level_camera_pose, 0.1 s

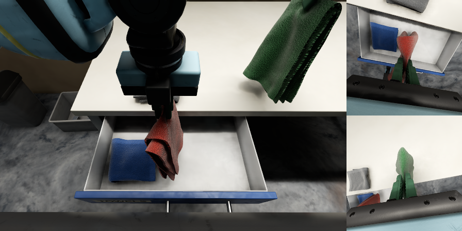R 277 140 366, 0 93 36, 100 0 1, 8. L -19 262 187, 0 100 0, 100 0 -2, 9. Base. Head 0 56. Camera 1201, 0 83 56, 100 0 0
R569535341500593536600500501008 L495566297500600500600500498009 B500500500 E500500

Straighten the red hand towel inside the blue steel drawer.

R569534341499593537600500501004 L495565297500600500600500498005
